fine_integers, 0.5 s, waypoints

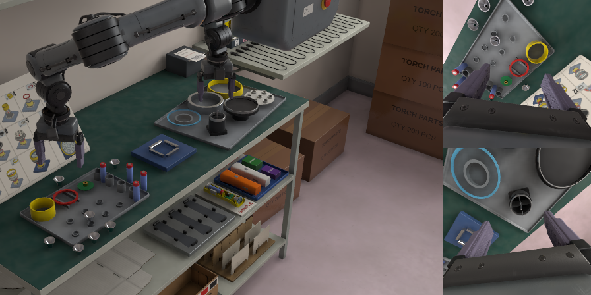R 287 -114 146, 0 0 -100, -64 -77 0, 94. L 350 511 181, 0 0 -100, 87 50 0, 94. Base. Camera -791 1467 1125, 47 -71 -53, -82 -57 4
28736,-11409,14614,29519,-10739,-51,9400,34951,51058,18123,15690,27181,20,9400,0,0,0

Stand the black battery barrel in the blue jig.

28401,-12612,10739,30219,-8555,-62,8400,34948,51067,18085,15689,27183,21,9400,2,2,0
